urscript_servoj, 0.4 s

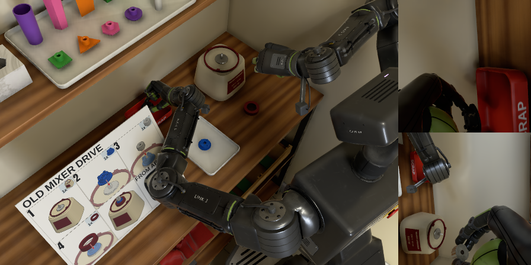R joints 123 23 -80 125 75 -100 43, 393 -50 354, 44 -47 -76, 74 67 1, 17, tips 14 30 124, 24 62 125, 6 61 125, -10 43 56, -22 42 51. L joints 61 24 -66 79 8 -75 13, 666 200 73, 31 67 -68, -91 41 -1, 15, tips 15 -26 124, 16 -68 125, 6 -45 63, -10 -43 56, -22 -42 51. Torso joints 435. Base. Camera -97 528 1144, 45 -32 -84, -56 -83 1
servoj([2.1383, 0.3983, -1.3973, 2.1736, 1.3035, -1.7535, 0.7531]) # right
rq_move(211) # right
set_thumb([0.014, 0.030, 0.124]) # right
set_index([0.024, 0.062, 0.125]) # right
set_middle([0.006, 0.061, 0.125]) # right
set_ring([-0.010, 0.043, 0.056]) # right
set_little([-0.022, 0.042, 0.051]) # right
servoj([1.0731, 0.4142, -1.1532, 1.3826, 0.1343, -1.3067, 0.2252]) # left
rq_move(215) # left
set_thumb([0.015, -0.026, 0.124]) # left
set_index([0.016, -0.068, 0.125]) # left
set_middle([0.006, -0.045, 0.063]) # left
set_ring([-0.010, -0.043, 0.056]) # left
set_little([-0.022, -0.042, 0.051]) # left
set_torso([0.435])
set_base([0.000, 0.000, 0.0000])

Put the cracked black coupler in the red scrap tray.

rq_move(249) # right
set_thumb([0.015, 0.041, 0.121]) # right
set_index([0.023, 0.055, 0.123]) # right
set_middle([0.006, 0.057, 0.123]) # right
set_ring([-0.010, 0.043, 0.055]) # right
set_little([-0.021, 0.041, 0.051]) # right
servoj([1.0568, 0.4045, -1.1571, 1.3608, 0.1145, -1.2920, 0.2419]) # left
rq_move(254) # left
set_thumb([0.016, -0.040, 0.120]) # left
set_index([0.017, -0.054, 0.121]) # left
set_base([0.000, 0.000, -0.0002])
